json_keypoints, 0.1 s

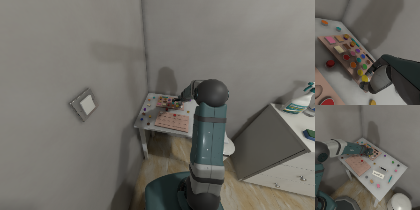R 654 -132 55, 0 0 -100, 97 -24 0, 10, tips 15 30 124, 15 66 125, 6 44 64. Base. Camera 22 160 687, 72 -11 -68, -15 -99 0
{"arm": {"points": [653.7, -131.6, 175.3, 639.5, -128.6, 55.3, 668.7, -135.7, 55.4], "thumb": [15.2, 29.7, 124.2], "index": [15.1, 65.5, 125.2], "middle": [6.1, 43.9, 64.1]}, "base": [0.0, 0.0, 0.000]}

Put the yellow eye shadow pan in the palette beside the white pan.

{"arm": {"points": [638.7, -78.7, 174.2, 629.2, -77.5, 54.2, 649.0, -80.7, 54.3], "thumb": [15.6, 38.6, 121.6], "index": [16.5, 56.2, 122.7], "middle": [6.1, 44.9, 62.1]}, "base": [0.1, 0.0, 0.000]}
